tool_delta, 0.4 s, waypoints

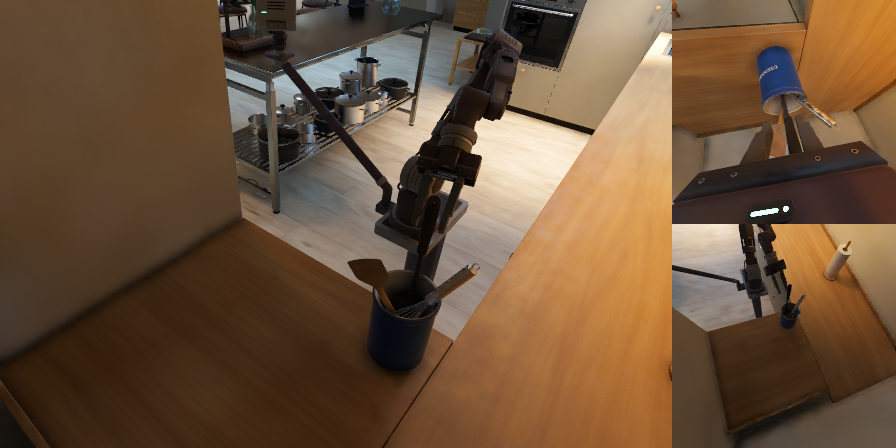R 196 480 617, -32 63 -70, 90 -3 -44, 40. Camera 730, 3 62 78, 100 -5 0

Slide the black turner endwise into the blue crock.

R500501431500500500500
